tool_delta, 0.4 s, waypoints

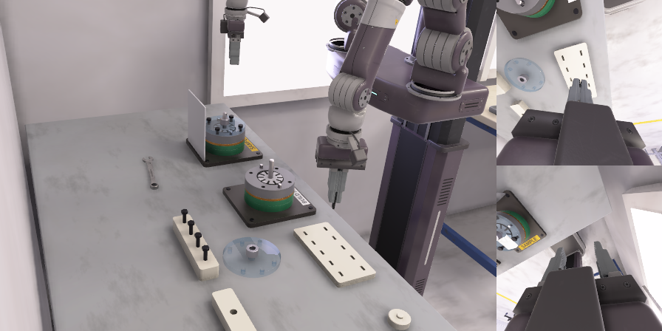R -19 474 1592, 0 100 0, -8 0 100, 56. L 211 552 916, 1 100 -1, 100 -1 -3, 3. Base. Camera 1527, 3 47 88, 100 -6 0

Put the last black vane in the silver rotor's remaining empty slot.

R500500500500500500500 L587442472500502551497 B500500500
